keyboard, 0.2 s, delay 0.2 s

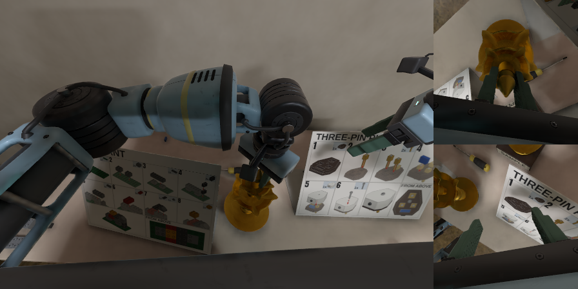R 328 271 250, -25 93 28, 75 0 66, 78. L 101 362 208, 0 100 0, -65 0 76, 25. Base. Head -3 49. Camera 598, 0 75 66, 100 0 0

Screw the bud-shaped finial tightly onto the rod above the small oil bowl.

L> e7 x25
